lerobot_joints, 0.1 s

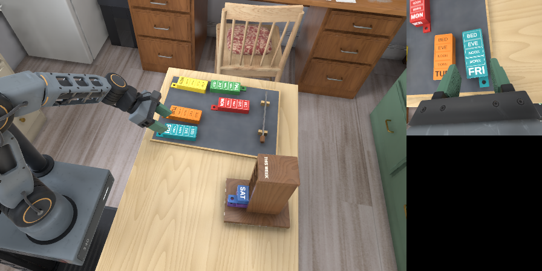R joints -63 6 123 114 -46 108, 358 319 71, 74 2 -67, 4 -100 0, 54. Torso joints 362. Base. Camera 567 -211 809, -8 56 -83, 99 17 1
{"j1.pos": -63.3, "j2.pos": 6.2, "j3.pos": 123.5, "j4.pos": 113.7, "j5.pos": -45.5, "j6.pos": 108.5, "grip.pos": 58, "t1.pos": 361.9, "forward.pos": 0.0, "left.pos": 0.0, "turn_left.pos": 0.0}

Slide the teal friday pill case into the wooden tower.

{"j1.pos": -62.9, "j2.pos": 8.1, "j3.pos": 124.7, "j4.pos": 111.0, "j5.pos": -43.7, "j6.pos": 112.4, "grip.pos": 58, "t1.pos": 361.9, "forward.pos": 0.1, "left.pos": 0.0, "turn_left.pos": 0.0}
